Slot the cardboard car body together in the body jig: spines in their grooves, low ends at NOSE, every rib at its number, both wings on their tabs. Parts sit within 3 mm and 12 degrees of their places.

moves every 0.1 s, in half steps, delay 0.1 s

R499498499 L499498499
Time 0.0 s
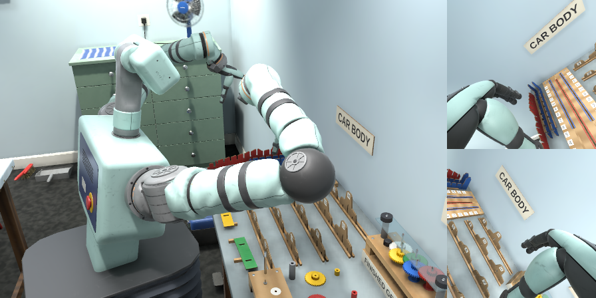C526 R536613486500600500590500544081t513490603i518589604m503590605e529587404 L505610574500600500410500456081t513510603i518411604m503410605e432590612

B500503498
B501510494
R496496501 B503520488
L494498509 B505530482
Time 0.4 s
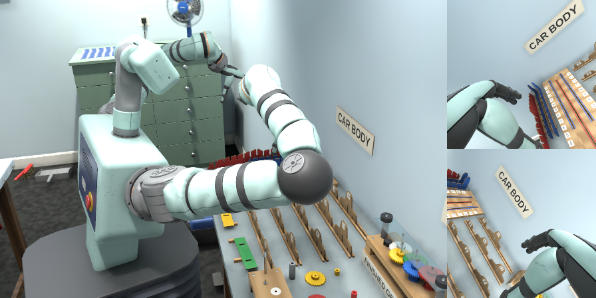C526 R536613486500600500590500543081t513490603i518589604m503590605e527587405 L505610574500600500410500457081t513510603i518411604m503410605e432590614

B507539477
B508547473
B509554469
B510559465
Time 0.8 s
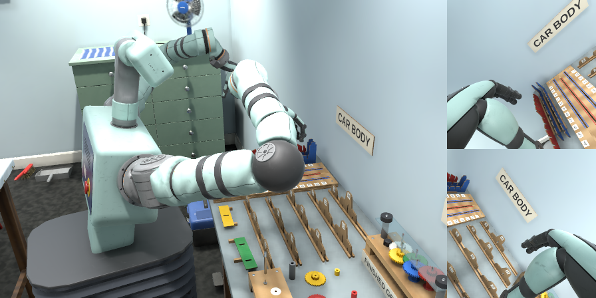C526 R530613497500600500593500536081t513490603i518589604m503590605e518587414 L507610587500600500407500464081t513510603i518411604m503410605e436590629

B511562463
B511564462
B511565462
B511563462
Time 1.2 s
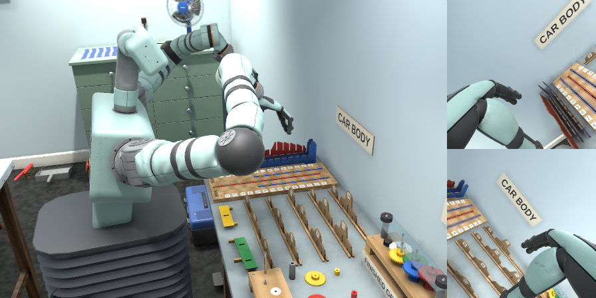C526 R524613511500600500597500525081t513490603i518589604m503590605e502587430 L511610603500600500403500475081t513510603i518411604m503410605e447590653

B511561464
B510557467
B508551470
L497496494 B507544474
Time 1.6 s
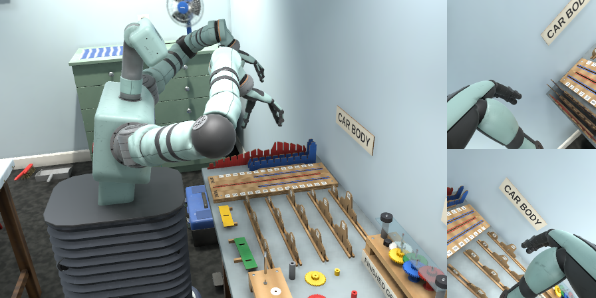C526 R520613526500600500599500514081t513490603i518589604m503590605e489587448 L518610619500600500401500486081t513510603i518411604m503410605e459590676

B506536478
B504526484
B502517490
hold
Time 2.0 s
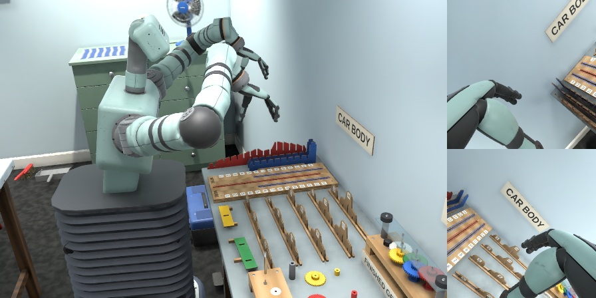C526 R519613534500600500600500508081t513490603i518589604m503590605e482587459 L522610627500600500400500492081t513510603i518411604m503410605e468590688

hold
hold
hold
hold
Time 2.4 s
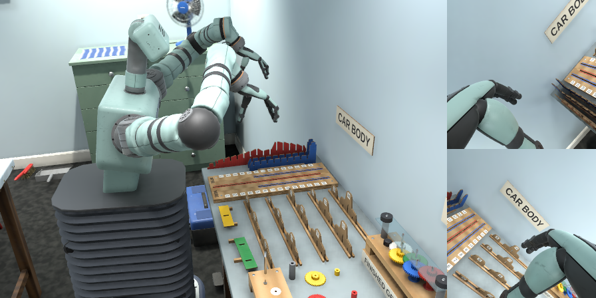C526 R518613533500600500600500508081t513490603i518589604m503590605e481587460 L522610626500600500400500493081t513510603i518411604m503410605e468590690

hold
hold
hold
hold
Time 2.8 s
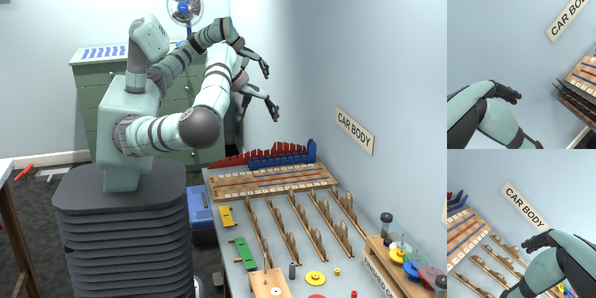C526 R519613534500600500600500508081t513490603i518589604m503590605e481587460 L522610627500600500400500492081t513510603i518411604m503410605e468590690

R496494499 L496492499
R494480500e493480501 L494480500e490474499
R494464500e484458501 L494464500e480450497
R492450500500500497500e482448501 L492450500500500497500e479442496
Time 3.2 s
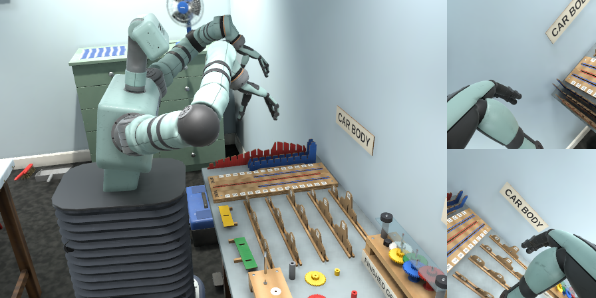C526 R518610534500600500600500508081t513490603i518589604m503590605e481585461 L522607627500600500400500492081t513510603i518411604m503410605e467587690

R493448499e486450503 L493446499e484446493
R497454500e489454503 L497454500e489452494
R503458500e490456504 L500460500e490454496
R503462500e490458501 L503460500e491456494
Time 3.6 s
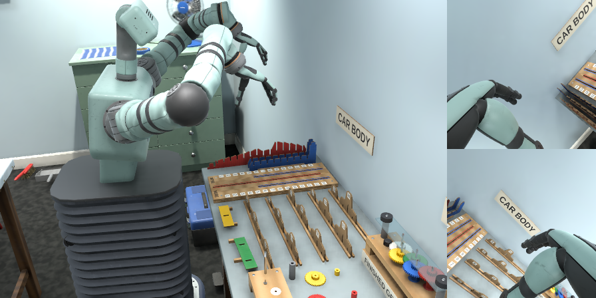C526 R517600534501600500600499507081t513490603i518589604m503590605e477574461 L520597627501600500400501492081t513510603i518411604m503410605e462574689

R500460500e490458501 L501460501e491456494
R497460500e490456501 L499460499e491456494
R497462500e492456503 L497462500e493456496
R500462500e492456503 L499462499500500500500e493456496
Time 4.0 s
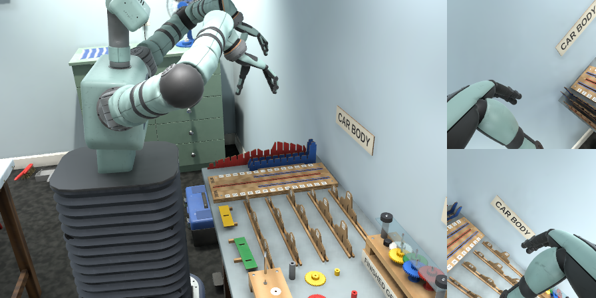C526 R518592534501600500600499508081t513490603i518589604m503590605e474564461 L521589627500600500400500493081t513510603i518411604m503410605e460564688

R501470501e494460503 L500470500e496460496
R501484501501500501500e496474501 L501486501e497474497
R501496499 L501496501499500501500
L500500500
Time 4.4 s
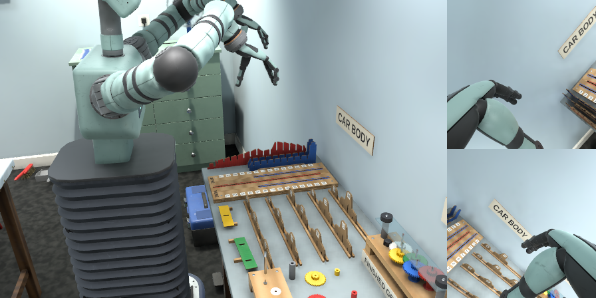C526 R518586534500600500600500508081t513490603i518589604m503590605e472555462 L521583627500600500400500493081t513510603i518411604m503410605e458555687

hold
hold
hold
R494496503500500500500
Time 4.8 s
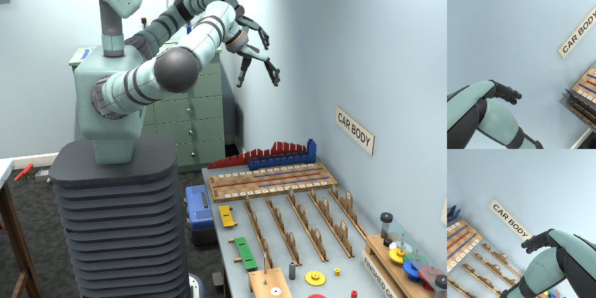C526 R519587534500600500600500508081t513490603i518589604m503590605e472555461 L522584627499600500400499492081t513510603i518411604m503410605e458556687

R493502510504500504500
R489510520514498508500
R483516534524498515500
R475522548534498522500e513524499 L499496499
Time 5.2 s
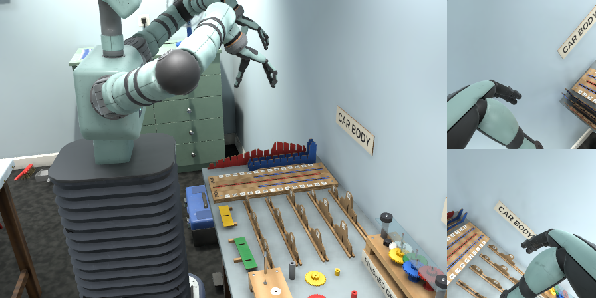C526 R517589537495600508600504509081t513490603i518589604m503590605e473556461 L522584627500600500400500492081t513510603i518411604m503410605e458556687

R465524561545500531500e513532496
R455518571557504542500e516544496
R445506578568508553500e516554496
R442488581577514565500e513564490
